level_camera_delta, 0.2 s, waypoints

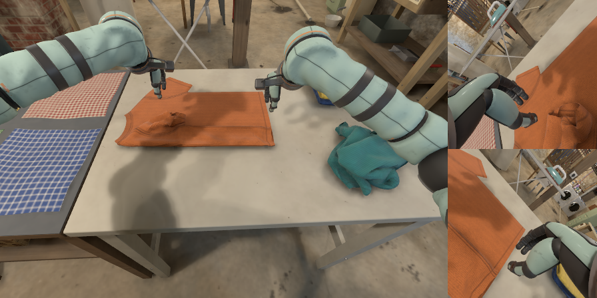R 128 348 438, 0 100 0, -6 0 100, 24, tips 13 21 104, 18 58 105, 4 58 106. L -171 349 490, 1 100 0, 2 0 -100, 27, tips 13 -20 105, 18 -59 105, 3 -59 105. Base. Head -3 35. Camera 441, 1 78 63, 100 -1 0

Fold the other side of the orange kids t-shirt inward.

R500499501500500500499t500500500i500499500m500500500 L496498504501497501500t500500500i500500500 B500500500
